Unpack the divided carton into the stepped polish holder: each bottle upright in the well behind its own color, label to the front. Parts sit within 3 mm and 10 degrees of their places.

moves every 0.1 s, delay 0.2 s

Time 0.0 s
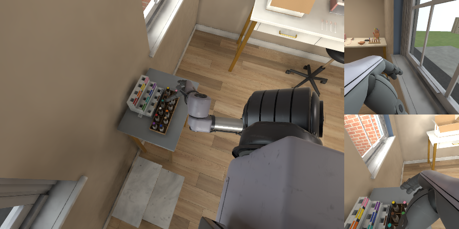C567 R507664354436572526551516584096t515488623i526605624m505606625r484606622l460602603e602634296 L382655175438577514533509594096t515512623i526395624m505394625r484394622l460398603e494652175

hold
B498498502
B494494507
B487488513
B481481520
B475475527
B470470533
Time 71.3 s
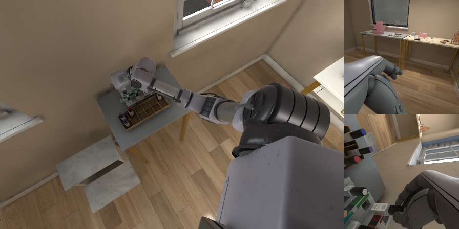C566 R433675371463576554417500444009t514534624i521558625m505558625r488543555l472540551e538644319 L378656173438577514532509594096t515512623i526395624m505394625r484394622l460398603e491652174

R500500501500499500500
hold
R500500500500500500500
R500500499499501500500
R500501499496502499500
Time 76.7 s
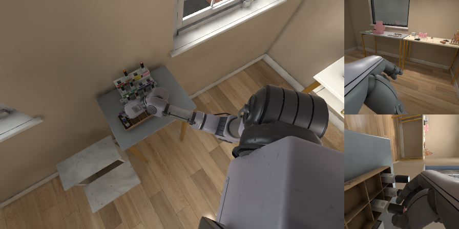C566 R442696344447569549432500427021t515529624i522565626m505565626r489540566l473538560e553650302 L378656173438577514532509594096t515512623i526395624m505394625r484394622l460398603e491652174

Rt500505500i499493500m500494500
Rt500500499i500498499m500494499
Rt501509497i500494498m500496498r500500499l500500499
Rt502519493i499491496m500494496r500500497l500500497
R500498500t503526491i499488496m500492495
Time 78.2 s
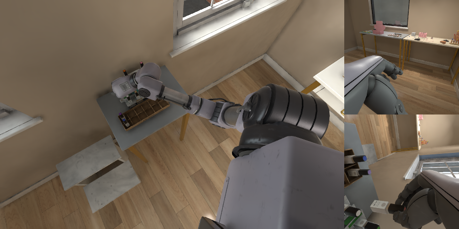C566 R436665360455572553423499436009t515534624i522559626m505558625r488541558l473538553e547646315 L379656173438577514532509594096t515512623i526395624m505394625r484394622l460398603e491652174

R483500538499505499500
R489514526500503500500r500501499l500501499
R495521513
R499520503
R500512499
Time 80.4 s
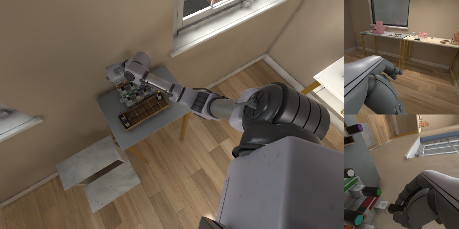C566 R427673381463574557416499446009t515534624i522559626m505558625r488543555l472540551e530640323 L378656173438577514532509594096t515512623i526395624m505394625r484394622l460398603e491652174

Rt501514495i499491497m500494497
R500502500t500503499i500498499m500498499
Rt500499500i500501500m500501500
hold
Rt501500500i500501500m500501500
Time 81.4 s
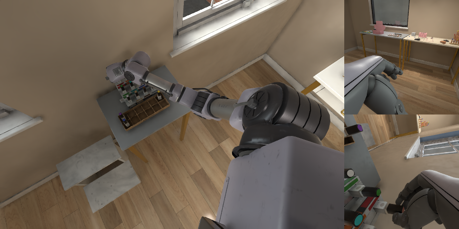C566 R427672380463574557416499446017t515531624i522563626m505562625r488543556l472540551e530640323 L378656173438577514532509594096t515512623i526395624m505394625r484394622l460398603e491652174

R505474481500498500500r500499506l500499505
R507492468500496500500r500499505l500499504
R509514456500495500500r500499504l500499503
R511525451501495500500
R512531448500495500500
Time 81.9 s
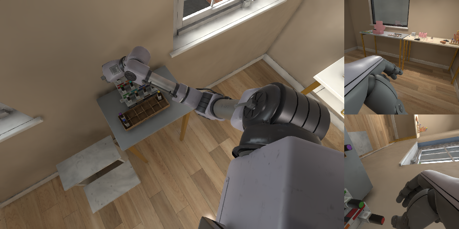C566 R429660370461574555418499443025t515526624i522567626m505567625r489541564l473538558e534641323 L379656173438577514532509594096t515512623i526395624m505394625r484394622l460398603e491652174

R512532447500494500500
R511531449500494500500
R511532450500494500500
R510530455500496500500
R508526463500497500500
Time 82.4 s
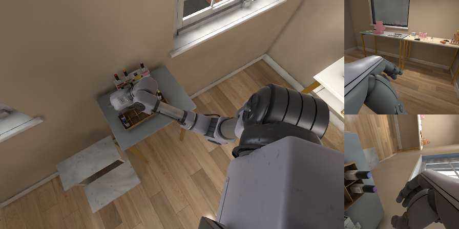C566 R435677343455573552424500435025t515527624i522567626m505567625r489540566l473538559e542651300 L378656173438577514532509594096t515512623i526395624m505394625r484394622l460398603e491652174

R505520474
R503514487
R501508494
hold
R500500500
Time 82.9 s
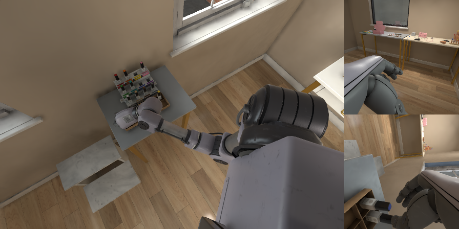C566 R438688328454573550427500432025t515527624i522567626m505567625r489540566l473538559e546653283 L378656173438577514532509594096t515512623i526395624m505394625r484394622l460398603e491652174

hold
hold
hold
R500511500t500501500i500498500
R500520500t500506499i500495499m500497499r500500499
R500519500t500501500i500498500m500499500r500499500
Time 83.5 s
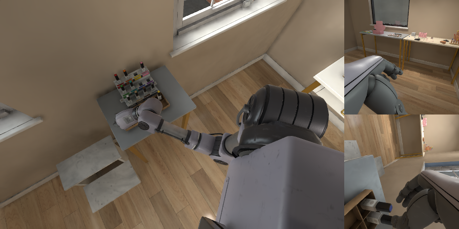C566 R438688328453573550427500432025t515527624i522567626m505567625r489540566l473538559e546653282 L378656173438577514532509594096t515512623i526395624m505394625r484394622l460398603e491652174

R500512500t500503499i500498499m500498499
Rt500499500i500501500m500500501r500500501
R500502500
Rt500499501
hold
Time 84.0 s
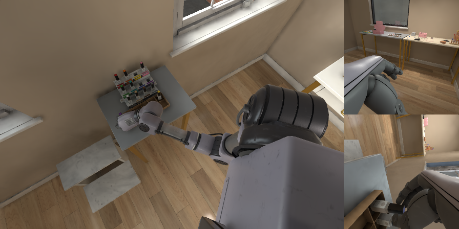C566 R438695328454573550427500432020t515529624i522564625m505565625r489540566l473538559e546653282 L378656173438577514532509594096t515512623i526395624m505394625r484394622l460398603e491652174

Ri500499500m500498499
Rt500504500i500495500m500494500
R500501500t500506500
Ri500495500m500495500
Rt500505500m500494500
Rt500501500i500499500m500499500
Rt501510497i500495499m500496498r500500499
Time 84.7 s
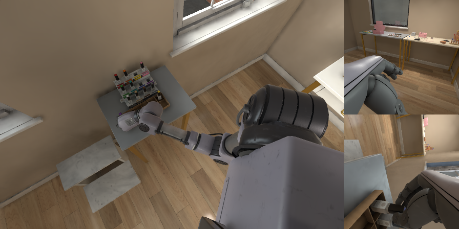C566 R438696328454573550427500432013t515533625i522561626m505560626r489540566l473538559e546653282 L378656173438577514532509594096t515512623i526395624m505394625r484394622l460398603e491652174

Rt502518493i499491497m500493495r500500497l500500498
R500499500t503524490i499488495m500489494
R500491500t502522491r500500497l500500497
R500482502i499487495m500489495r500500497
R502473511500501500500l500500498
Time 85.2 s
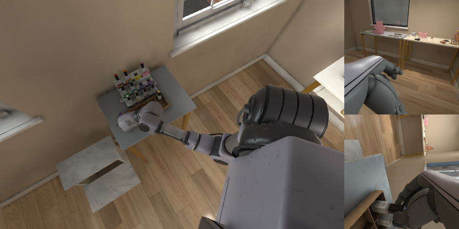C566 R438696328454573550427500432009t515535624i522560626m505559625r489540564l473538558e546653282 L378656173438577514532509594096t515512623i526395624m505394625r484394622l460398603e491652174

R506467523r500500497l500500498
R510469537500503500500
R514474549499504499500t503522492r500501497l500501498
R515479554498504499500
R515480556499505499500r500501497l500501498
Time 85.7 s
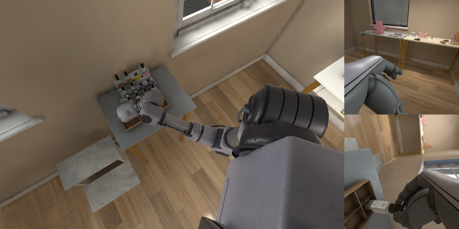C566 R440682337455573551425500434009t515535624i522560625m505559625r489540560l473538555e549652293 L378656173438577514532509594096t515512623i526395624m505394625r484394622l460398603e491652174

R515481555499505499500
R515481555499505500500
R516484556499504500500r500501499l500501499
R515491552499504499500
R511505538
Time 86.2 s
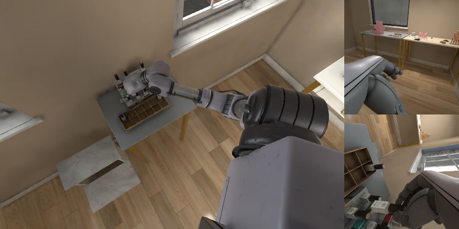C566 R449671366460575553420499440009t515535624i522560625m505559625r488541557l473539552e559640325 L378656173438577514532509594096t515512623i526395624m505394625r484394622l460398603e491652174

R507518524500502500500
R504522511
R501518503
R500510500
hold
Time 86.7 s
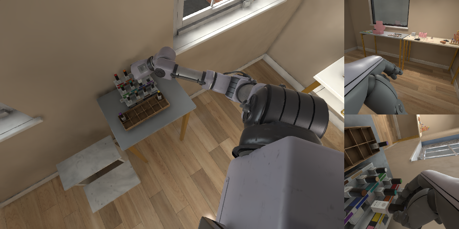C566 R454675384463576553417499444009t515535624i522560625m505559625r488542556l472540552e561632335 L379656173438577514532509594096t515512623i526395624m505394625r484394622l460398603e491652174

hold
R500500500
hold
R500502500500501500500
R500504500501502500500
R500505500
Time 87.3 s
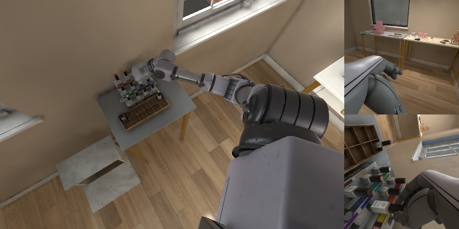C566 R454677384463576553417499444009t515535624i522560625m505559625r488542556l472540552e561633334 L378656173438577514532509594096t515512623i526395624m505394625r484394622l460398603e491652174

R500506500
R500505500
R500505500
R500506500
R500506500
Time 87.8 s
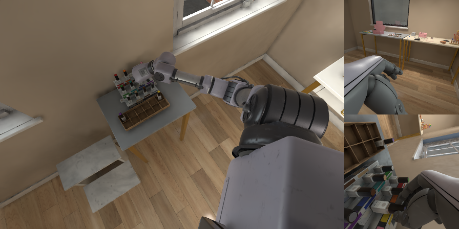C566 R454680384464576555416500446009t515535624i522560625m505559625r488542556l472540552e560634332 L378656173438577514532509594096t515512623i526395624m505394625r484394622l460398603e491652174

R500506500
R500506500
R500505500
R500503500
R500501500
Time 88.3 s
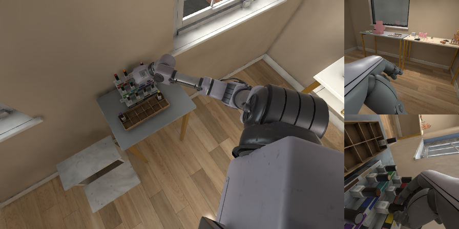C566 R454683384464576555416500446009t515535624i522560625m505559625r488542556l472540552e559636331 L378656173438577514532509594096t515512623i526395624m505394625r484394622l460398603e491652174

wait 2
R500501500t502515495i499491497m500493497
Rt500503499i500498499m500498499
Rt500499500i500501500m500501500
hold
Rt500499500i500501500m500501500
R500500500i500501500m500501500
R500491500t500497500i500504500m500504500
R500479500t501493500i501506500m500507500r500499504l500499503
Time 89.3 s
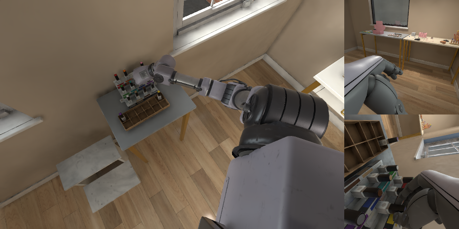C566 R454684384464576555416500446013t514533624i522562625m505560625r488542556l472540552e558636330 L378656173438577514532509594096t515512623i526395624m505394625r484394622l460398603e491652174

R500463500500501500500t501494500m500506500r500499505l500499504
R501453499501503500500t500497500i500502500m500503500r500500506l500499505
R506457497502504501500r500499506l500499505
R512471493502504501500
R521497487502505501500r500499503
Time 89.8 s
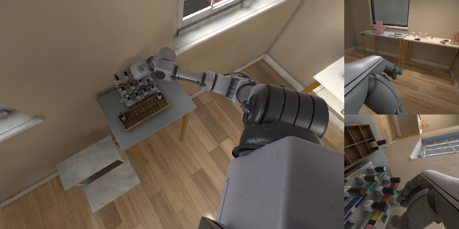C566 R454670384465575556415500447026t515526624i522567625m505567625r488541561l473539555e563631336 L378656173438577514532509594096t515512623i526395624m505394625r484394622l460398603e491652174

R529519482503506502500r500499502l500500501
R536537478503507502500
R537542478503507502500r500500501
R534542480503507501500
R529537483502505501500
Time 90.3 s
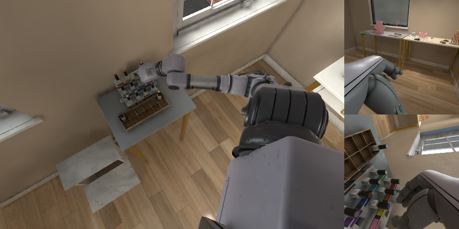C566 R467670377470572563410500456025t515527624i522567625m505567625r489540566l473538559e578628332 L379656173438577514532509594096t515512623i526395624m505394625r484394622l460398603e491652174

R519527489
R511518494
R504509498
R501503499
hold
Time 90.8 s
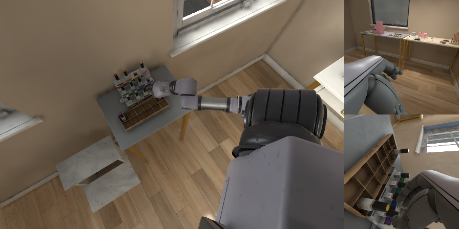C566 R480687370473570567407500463025t515527624i522567625m505567625r489540566l473538559e586634317 L378656173438577514532509594096t515512623i526395624m505394625r484394622l460398603e490652174

hold
R500511500t500502500m500499500
R500520500t501506499i500497499m500497499r500500499
R500519499t500501500i500499500m500499500r500500499
R500512500t500504499i500498499m500498499
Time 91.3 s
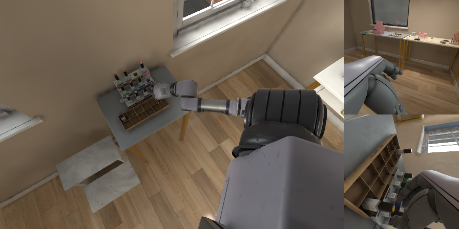C566 R480691369473570567407500463024t515528624i522567625m505566625r489540566l473538559e586635315 L378656173438577514532509594096t515512623i526395624m505394625r484394622l460398603e491652174

R500506501t501508498i500496499m500496499r500500498l500500498
Rt500499500i500501500m500500501r500500501l500499500
Rt500503499i500499500m500499500r500500499l500500499
Rt500494502i500502501m500502501r500500501l500500501
Rt500496501r500500501
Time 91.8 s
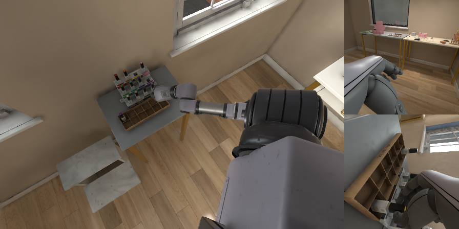C566 R480696369473570567407500463016t515533623i522564624m505563625r489540565l473537558e583638312 L378656173438577514532509594096t515512623i526395624m505394625r484394622l460398603e491652174

Rt500498501m500499500l500500501
Rt500504500i500497500m500495500
Rt500505500i500496500
R500501500t500505500i500495500m500495500
Rt500502500i500496500m500495500
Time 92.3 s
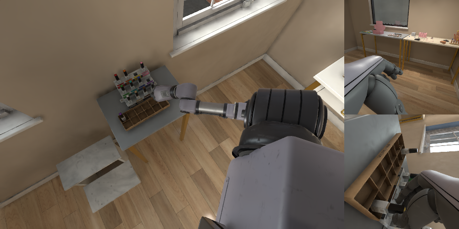C566 R480696369473570567407500463016t515532624i522564625m505561625r489540566l473538559e583638312 L378656173438577514532509594096t515512623i526395624m505394625r484394622l460398603e491652174

Rt500499500m500500499
R501500500t501509497i500497499m500496498r500500499l500500499
Rt502518494i500494498m500493497r500500497l500500498
R500499500t503525490i499491496m500490495l500500497
R500491500t502522491i499490496m500490495r500500497
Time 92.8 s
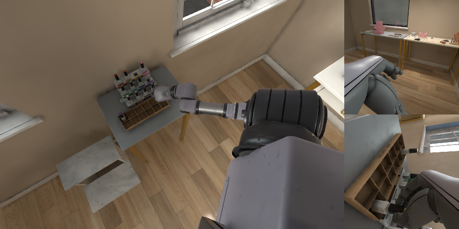C566 R480696369473570567407500463011t515533624i522560625m505559625r489540566l473538559e583638312 L378656173438577514532509594096t515512623i526395624m505394625r484394622l460398603e491652174

R499481500500501500500t502521492i499489496m500489495r500500497l500500498
R499467501500506500500i499488496l500500498
R496457502500513500500r500500497l500500498
R490457505500522500500
R483462509500529501500r500501497l500501498
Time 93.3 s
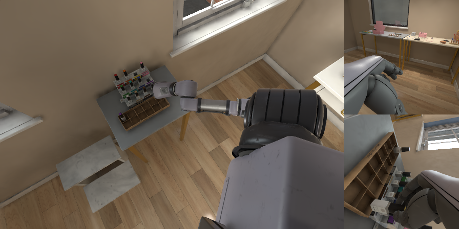C566 R480685369477570568405500469009t515535624i522561625m505559625r489540561l473538555e586635315 L379656173438577514532509594096t515512623i526395624m505394625r484394622l460398603e491652174

R475466514500533501500
R471472518499533501500
R467478521499533501500r500501498l500501498
R465482523499532500500
R464484523499532500500
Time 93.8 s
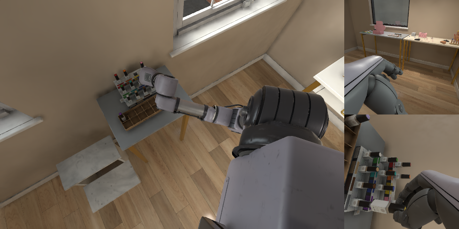C566 R471667377514571569402498522009t515535624i522561625m505559625r488541558l473539553e564646309 L378656173438577514532509594096t515512623i526395624m505394625r484394622l460398603e491652174

R463484525499533500500
R462487525499532500500
R463492525499529500500
R470504520499521500500
R478516514499512500500
